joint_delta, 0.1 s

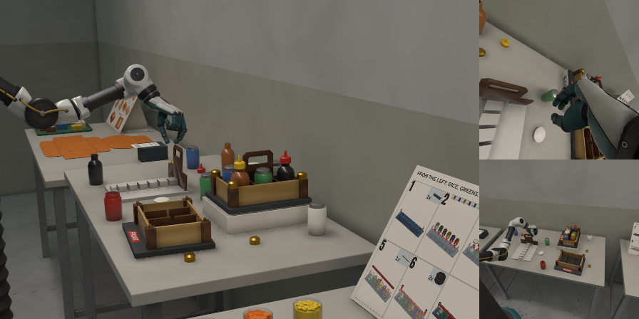R joints 43 14 65 -16 -80 25, 604 -436 1034, -11 -16 -98, 80 -60 1, 13, tips 15 33 124, 23 60 125, 7 61 125, -10 40 66, -22 39 59. Torso joints 457. Base. Camera -310 -2244 1431, 53 82 -23, 84 -55 -2

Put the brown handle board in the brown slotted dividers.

R539450463507541375501t500500500r500500500l500500500 B500500500
